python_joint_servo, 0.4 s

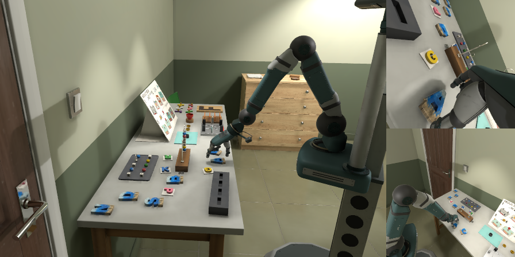R joints -19 21 132 -14 -28, 507 153 37, 20 -23 -95, 75 66 0, 55, tips 15 -1 125, 15 94 126, 6 43 74. Torso joints 574. Base. Camera -22 1292 635, 47 -81 -35, -86 -51 2
arm.servo_j([-0.335, 0.369, 2.310, -0.245, -0.484])
arm.gripper.move(0.055)
arm.move_thumb(0.015, -0.001, 0.125)
arm.move_index(0.015, 0.094, 0.126)
arm.move_middle(0.006, 0.043, 0.074)
torso.move(0.574)
base.move(0.000, 0.000, 0.000)

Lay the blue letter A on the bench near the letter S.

arm.servo_j([-0.334, 0.379, 2.312, -0.254, -0.484])
arm.move_index(0.016, 0.094, 0.126)
